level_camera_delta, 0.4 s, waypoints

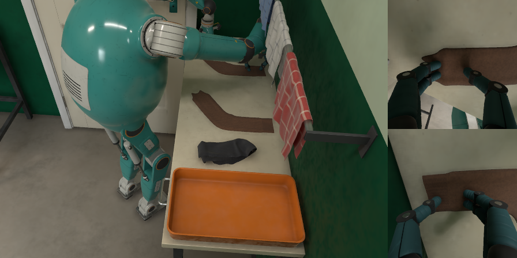R 342 962 1344, 0 100 1, -100 0 1, 42, tips 0 -30 145, 12 28 146, -12 29 146. L 102 962 1475, 1 100 0, 49 -1 -87, 42, tips 0 30 146, 12 -29 147, -12 -30 147. Base. Camera 1760, 3 72 69, 100 -4 0

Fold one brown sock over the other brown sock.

R496502500500500500488t500507500i500494500m500494500 L503502496500500500485t500492500i500508500m500508500 B500500500
